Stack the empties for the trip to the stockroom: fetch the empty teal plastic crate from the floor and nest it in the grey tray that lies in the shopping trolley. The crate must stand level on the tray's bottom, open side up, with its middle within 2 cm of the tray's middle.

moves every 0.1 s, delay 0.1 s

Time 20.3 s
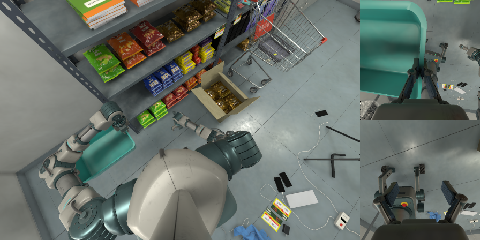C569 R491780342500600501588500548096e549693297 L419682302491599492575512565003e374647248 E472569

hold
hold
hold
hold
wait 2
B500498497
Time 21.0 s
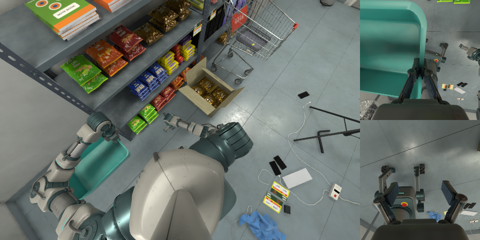C569 R480780341500600501582500557096e542693302 L413682293492599491567512573003e373647235 E466569

B500490488
B499477473
B499464458
B498452446
B497445438
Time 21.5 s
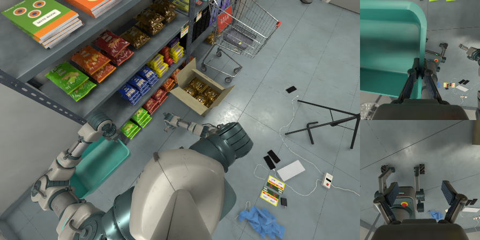C568 R484780344501600501582499557096e544693305 L416682295492599491568511573003e376647236 E466569

B497442431
B497442430
L499498497 B497446435
B497452441
B498462452
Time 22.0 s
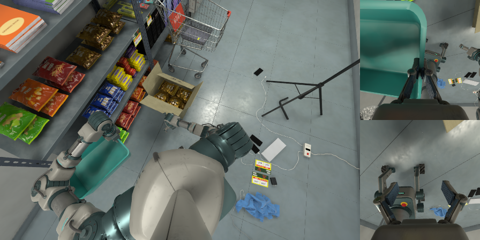C569 R479781340500600500582500557096e538692300 L413682293491599490568513573003e370647230 E466569

B499473466
B499485482
B500492490
B503487483
B507474468
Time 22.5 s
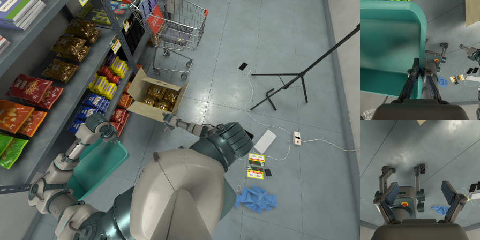C569 R477780340500600501582500557096e539693301 L411682292491599491567512573003e370647231 E466569

B509460453
B510451442
B511447436
B511448437
B510455443
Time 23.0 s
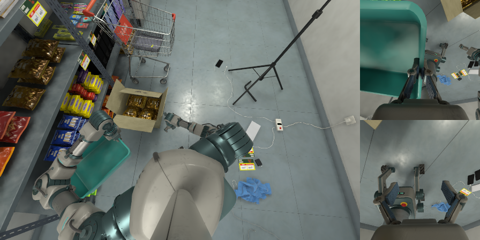C569 R482781342500600500582500557096e541692302 L415682294491599490568513573003e374648232 E466569

B508465453
B505478468
B503491485
B505494490
B511484480
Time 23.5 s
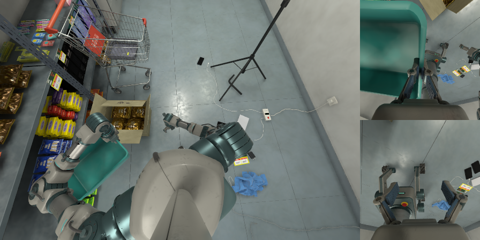C569 R476780338499600500582501557096e538693299 L410682291491599491567513573003e368647230 E466569

B519470466
B526458455
B529451449
B529452448
B526460454
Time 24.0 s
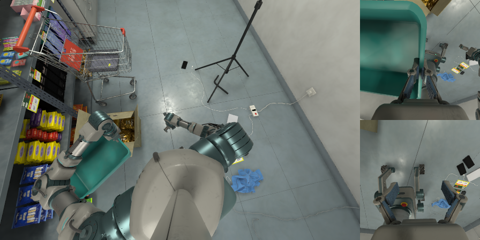C569 R483780343501600501582499557096e544693302 L416683295492599491568512573003e376647233 E466569

B520472465
B511486479
B505497492
B511497493
B524489486
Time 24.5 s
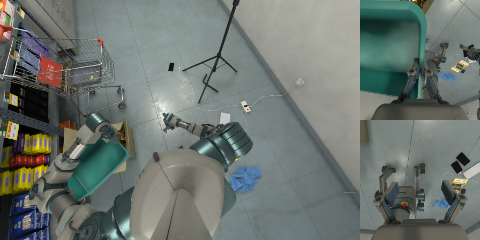C569 R476780339499600500582500557096e538693300 L410682291491599491567513573003e369647231 E466569

B535480479
B544473475
B549471472
B551471471
B546476473
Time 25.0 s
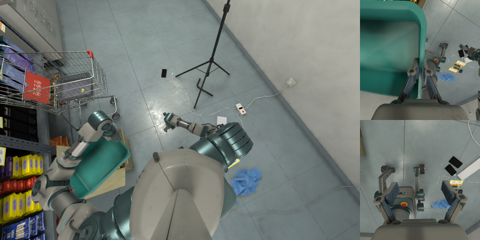C569 R481780342500600500582499557096e544693301 L414682294492599491567513573003e376647232 E466569

B539481477
B527488484
B515494491
B507499497
B512499498
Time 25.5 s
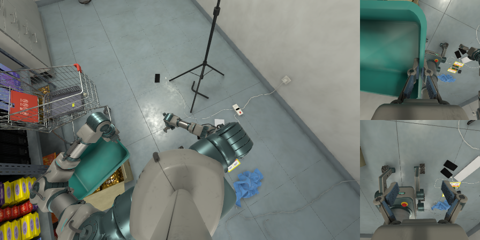C569 R478781339500600500582500557096e541693300 L412682291491599490568513573003e372647232 E466569

B524497496
B536495493
B547494491
B555493490
B560493489
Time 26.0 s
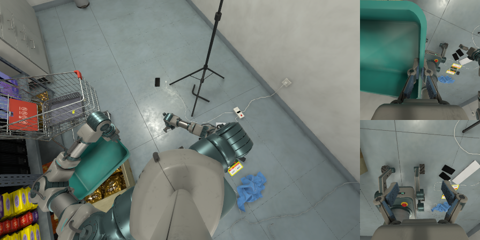C569 R480780342500600501582499557096e542693303 L413682294492599491567512573003e373647236 E466569

B562493489
B561494489
B558494489
B553494490
B544495492
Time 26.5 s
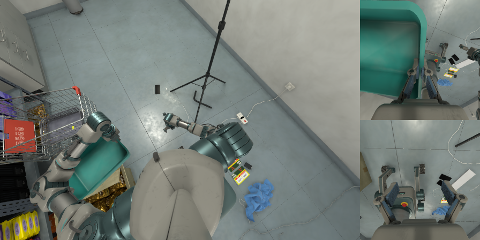C569 R480780340500600500582500557096e543693302 L413682293492599491568512573003e374647234 E466569

B532497494
B521498496
B510499498
B506500499
B512501500
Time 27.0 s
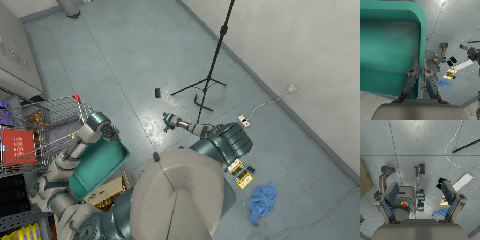C569 R480780340500600500582500557096e543693301 L413682292492599491568513573003e373647234 E466569

B522502500
B531503499
B541504499
B548504499
B555505498
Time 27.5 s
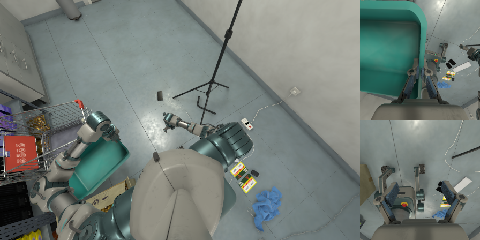C569 R479780341500600501582500557096e543693301 L412682293491599491567513573003e374647233 E466569

B560505498
B565505498
B567506498
B567506499
B568506499
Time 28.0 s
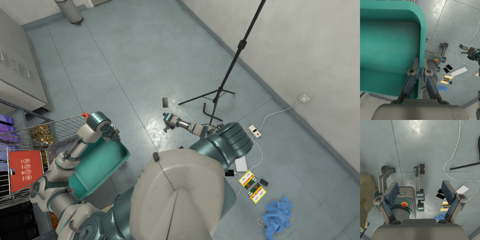C569 R479780341500600500582500557096e544693299 L412682293492599491567513573003e375647232 E466569

B566506498
B562505498
B557505498
B553504499
B545504499
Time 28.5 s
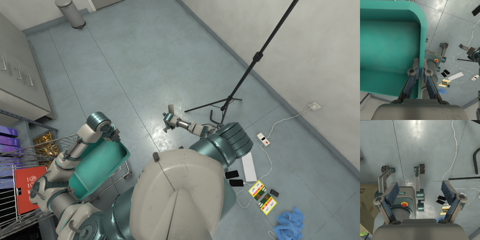C569 R480780341500600500582500557096e544693300 L413682293492599491568512573003e375647232 E466569

B537503499
B529503499
B519502499
B510501500
hold
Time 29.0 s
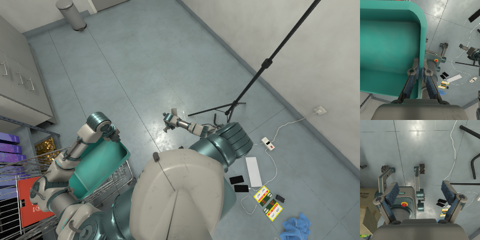C569 R480780340500600500582500557096e544693301 L413682292492599491568512573003e374647234 E466569

hold
hold
hold
hold
hold
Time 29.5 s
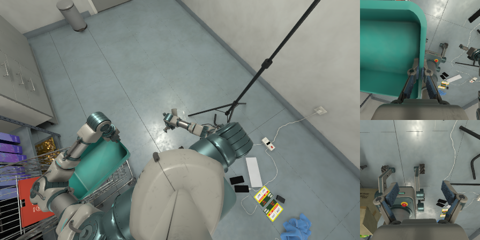C569 R480780341500600501582500557096e542693302 L413682293492599491567512573003e373647235 E466569

hold
L491498494499502501500e492491491
L478498488499505501500e484480479
L466498481499507501500e479469468
L459499477499508501500e479465460
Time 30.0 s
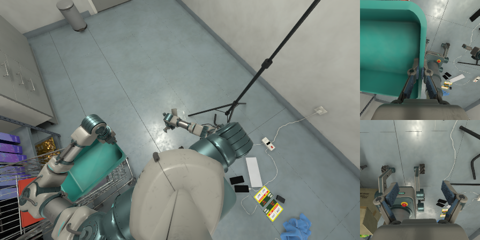C569 R479780341500600500582500557096e542693302 L406682290491599492571512569003e369643230 E466569

L456498475499508500500e485471458
L456498475498508501500e491481459
L455498476498509501500
L456499477498509501500
L457499477499508502500
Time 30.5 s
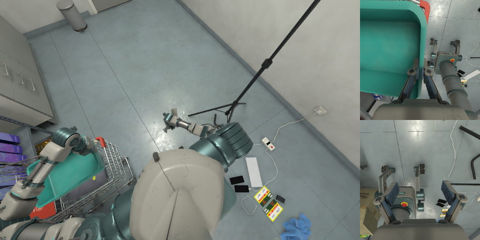C569 R480780341500600501582500557096e543693303 L381683277491599493583511555003e363629206 E466569

L457498477499508502500
L457498476499507502500
L457501476499506502500
L461511479499504502500
L467522482499502502500
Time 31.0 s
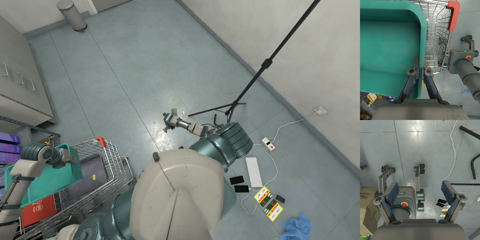C569 R480780341500600501582500557096e543693303 L357684264489599495590512542003e365623189 E466569

L479535488
L491544495
L499548499
L502548500
L503548501
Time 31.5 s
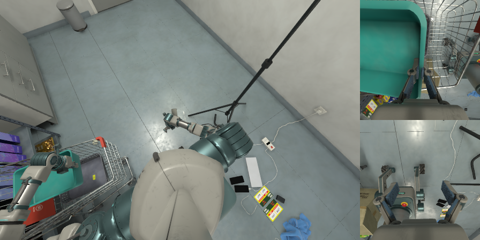C569 R480780341500600501582499557096e543693303 L348707260489599495590512541003e366627187 E466569

L503549501
L503548501
L503548500
L503549500e505523519
L503546501
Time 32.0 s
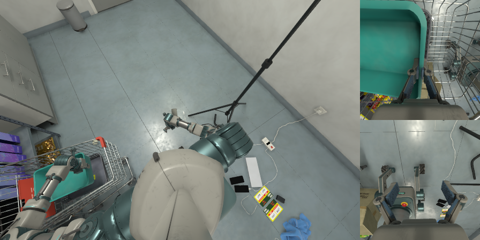C569 R480780341500600501582499557096e543693303 L348735260489599495590512541003e368639194 E466569

L503536502
L504524501
L503511500
L502502500
hold
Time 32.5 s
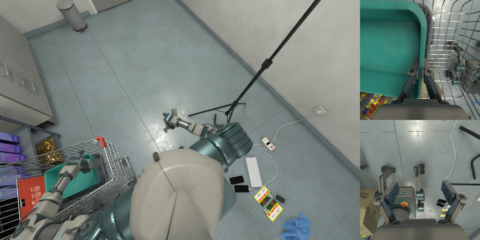C569 R480780341500600501582499557096e543693303 L348751260488599495590513541003e370648201 E466569

hold
hold
hold
L502497500
hold
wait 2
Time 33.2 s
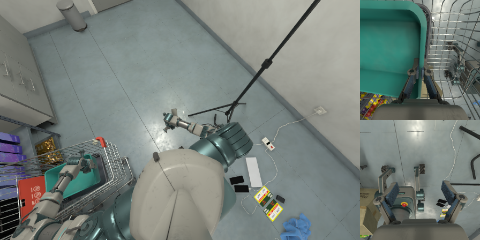C569 R480780341500600501582499557096e543693303 L349751260488599495590513541003e370648201 E466569

L501506501
L501516501500499501500
L502523501
L501526501
L501526500
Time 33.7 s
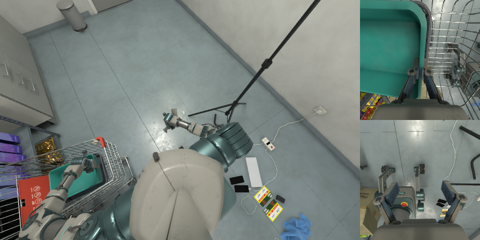C569 R480780341500600501582499557096e543693303 L349760261489599495590512542003e372653204 E466569

L500523500499500502500
L501516499
L501510499
L501503500
L501499500
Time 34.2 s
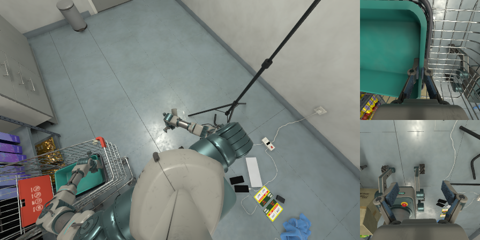C569 R480780341500600501582499557096e543693303 L349771261489599495590512542003e377660210 E466569

hold
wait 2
L501499500
L501501500
L501502500
L501502500
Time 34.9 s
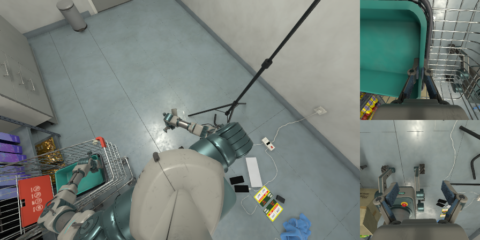C569 R480780341500600501582499557096e543693303 L349772261489599495590513542003e378662211 E466569

L501502499
L501497500
hold
hold
hold
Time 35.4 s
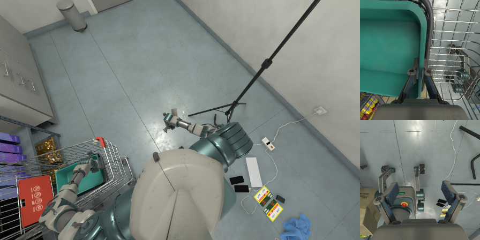C569 R480780341500600501582499557096e543693303 L349772261488599495590513542003e378662211 E466569

hold
hold
L501498499500500500510
L501498499500500500507
hold
hold
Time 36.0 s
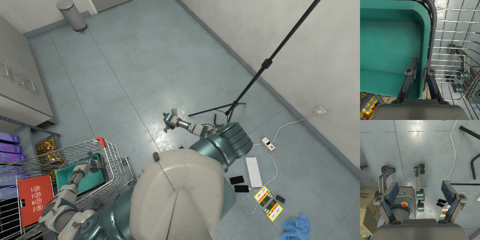C569 R480780341500600501582500557096e542693303 L349772261488599495590513542013e377662211 E466569

L501497500500500500511
L502489500
L503478500500500500519
L503463501
L502451500
